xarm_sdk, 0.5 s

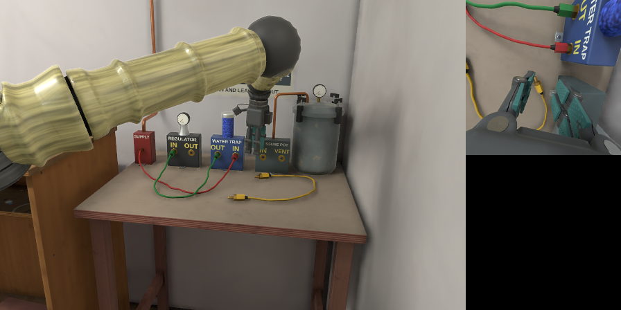R 933 -350 118, 10 7 -99, 100 1 10, 42. Base. Camera -255 -746 487, 88 36 -31, 38 -93 2
arm.set_servo_cartesian([932.9, -349.8, 118.2, 174.3, -4.2, 90.9])
arm.set_gripper_position(319)
base.move(0.0, 0.0, 0.0)

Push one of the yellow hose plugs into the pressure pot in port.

arm.set_servo_cartesian([946.0, -401.9, 79.5, 174.8, -4.1, 113.5])
base.move(-0.1, 0.0, 0.0)
